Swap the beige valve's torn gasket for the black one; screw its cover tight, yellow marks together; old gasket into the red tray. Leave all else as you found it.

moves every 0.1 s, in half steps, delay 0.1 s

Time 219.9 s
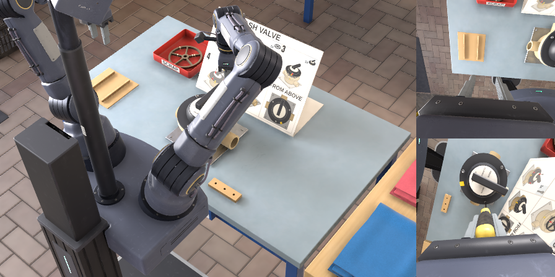C547 R501824610500600500517500598029e519746536 L398813652500600500577500436046e363728586

R497500500500380500500e530530507
R497498500500388500500
R498498499500428500500
hold
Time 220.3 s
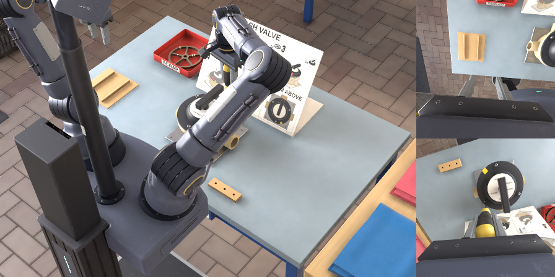C547 R500825610500600499428500569029e524752537 L399813652500600500577500436046e363727586

R500498497
hold
R500498497500500500500
R500500497
R500502497
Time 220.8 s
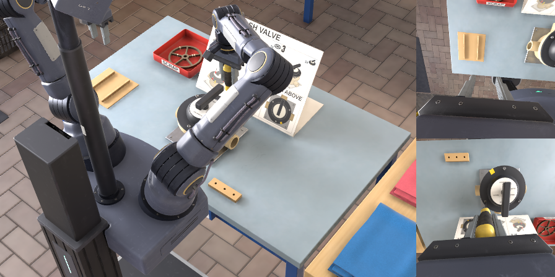C547 R500825610500600499419500559029e525753537 L398813652500600500577500436046e363727586

R501508498
R500510497500508500500
R500506497500550500500
R501506496501594498500
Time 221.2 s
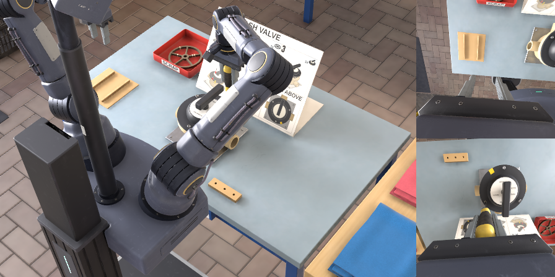C547 R501826610500600499420500561029e525753537 L398813652500600500577500436046e363727586

R501506496500616500500
R501504496500624500500
R499504494500622500500e477480498
R498504496500624500500
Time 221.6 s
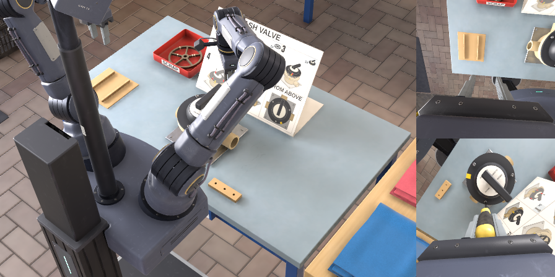C547 R501826610500600500495500600029e520748537 L398813652500600500577500436046e364727587

R498504496500624500500
R498504496500624500500
R498504496501624498500
R497504498501622498500
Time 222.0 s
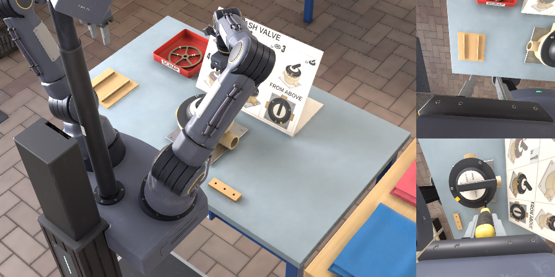C547 R501826609500600500576500565029e514743536 L398813652500600500577500436046e364728587

R497504498500624500500e478486504
R497504498500624500500
R497504498501622498500
R497504498501622498500
